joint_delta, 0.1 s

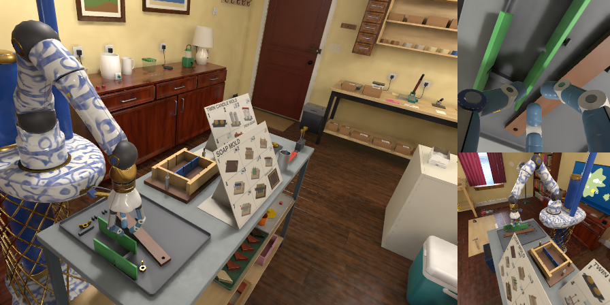R joints 20 33 22 113 -20 38 -74, 483 -15 923, 0 -1 -100, 1 100 -1, 19, tips 0 -18 146, 15 9 146, -15 9 146. Torso joints 583. Base. Camera 998 -430 1549, -40 79 -47, 85 51 13

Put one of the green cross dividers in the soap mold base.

R497507496501496493504500t500500500i500500500m500500500 B500500500
